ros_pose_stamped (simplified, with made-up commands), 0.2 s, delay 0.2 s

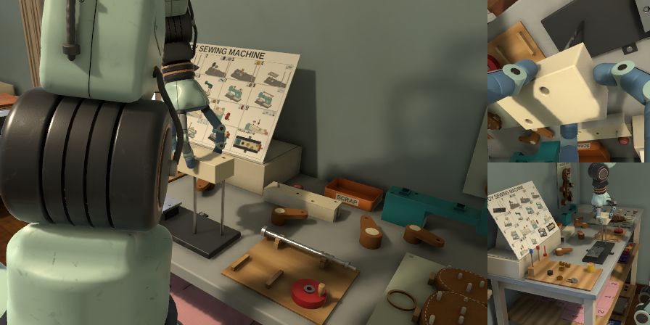R 306 188 168, -2 -28 -96, 86 48 -16, 58, tips 0 -39 147, 28 16 146, -35 20 147. Base. Camera -208 -283 435, 76 53 -37, 58 -81 5
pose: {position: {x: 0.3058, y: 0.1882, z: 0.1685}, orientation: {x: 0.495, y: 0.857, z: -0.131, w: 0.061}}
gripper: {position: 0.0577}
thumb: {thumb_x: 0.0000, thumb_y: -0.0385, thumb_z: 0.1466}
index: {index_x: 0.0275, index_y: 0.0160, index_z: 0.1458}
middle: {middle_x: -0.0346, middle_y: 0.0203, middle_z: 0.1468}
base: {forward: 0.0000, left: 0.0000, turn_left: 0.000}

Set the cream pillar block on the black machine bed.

pose: {position: {x: 0.3059, y: 0.1881, z: 0.1486}, orientation: {x: 0.496, y: 0.856, z: -0.133, w: 0.067}}
gripper: {position: 0.0425}
thumb: {thumb_x: 0.0000, thumb_y: -0.0242, thumb_z: 0.1428}
index: {index_x: 0.0204, index_y: 0.0110, index_z: 0.1438}
middle: {middle_x: -0.0190, middle_y: 0.0052, middle_z: 0.1408}
base: {forward: 0.0000, left: 0.0001, turn_left: 0.000}
